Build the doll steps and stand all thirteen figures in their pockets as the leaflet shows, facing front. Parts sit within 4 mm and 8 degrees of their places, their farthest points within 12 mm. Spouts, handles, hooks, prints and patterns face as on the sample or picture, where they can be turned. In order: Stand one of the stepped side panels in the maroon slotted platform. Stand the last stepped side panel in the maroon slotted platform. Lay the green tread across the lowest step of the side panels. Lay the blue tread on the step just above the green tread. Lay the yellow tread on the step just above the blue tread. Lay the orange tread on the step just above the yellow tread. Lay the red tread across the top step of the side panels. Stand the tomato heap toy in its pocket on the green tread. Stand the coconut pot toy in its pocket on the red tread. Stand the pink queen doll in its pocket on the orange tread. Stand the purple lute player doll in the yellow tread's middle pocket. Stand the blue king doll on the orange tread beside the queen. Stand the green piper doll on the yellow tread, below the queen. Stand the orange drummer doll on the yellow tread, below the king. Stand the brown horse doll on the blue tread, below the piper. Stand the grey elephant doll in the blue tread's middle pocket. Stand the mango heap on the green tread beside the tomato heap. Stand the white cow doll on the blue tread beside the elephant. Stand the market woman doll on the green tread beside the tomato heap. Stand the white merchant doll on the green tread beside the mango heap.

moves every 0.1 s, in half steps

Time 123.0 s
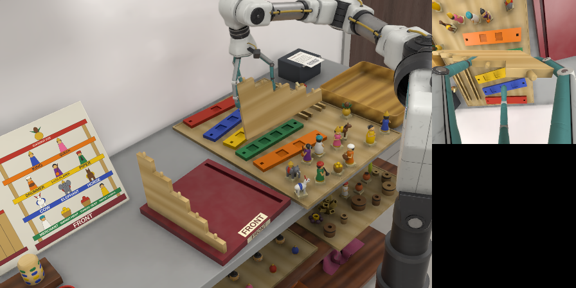C535 R508697596510599508401510504112t500427699i565542699m468518699e586647620

R445490435508548502500
R445492433508548502500
R445494433508548502500
R447496435508550502500
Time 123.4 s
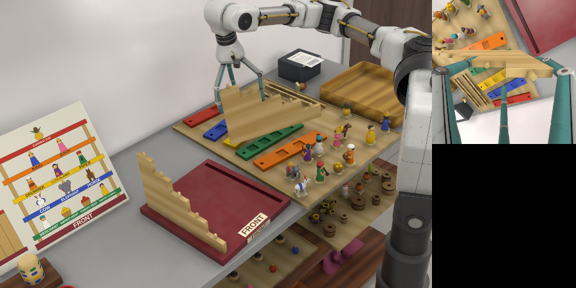C535 R499697586512599510405508531112t500427699i565542699m468518699e573646615

R449498439508550502500
R453502443510550502500
R457506447510548504500
R461508451510548504500
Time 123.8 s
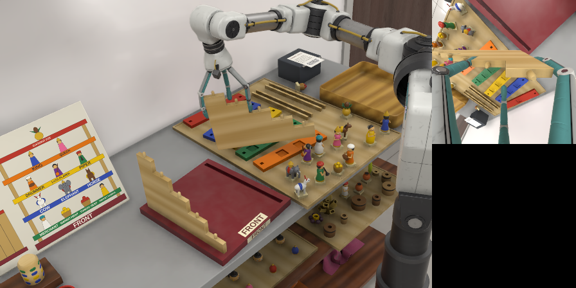C535 R491697577513598512418504556112t500427699i565542699m468518699e563646608

R465510453508548504500
R469514459508550504500
R471518461508550504500
R475524468510548504500
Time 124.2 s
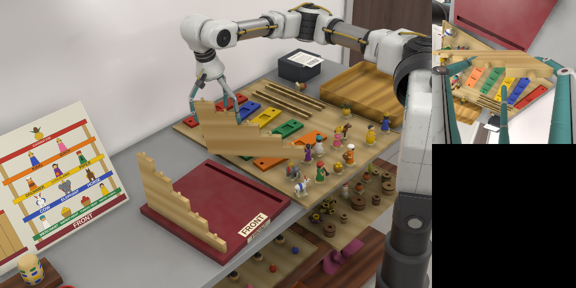C535 R485700571514598512436500577112t500427699i565542699m468518699e556647603

R479530470510548504500
R482536474508546502500
R484538478508542502500
R488538484506534502500
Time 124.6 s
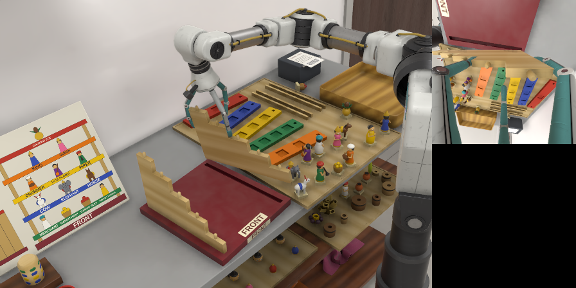C535 R482706568516598513458495590112t500427699i565542699m468518699e552649599

R492536488506524502500
R498530492504516502500
R500520494
hold
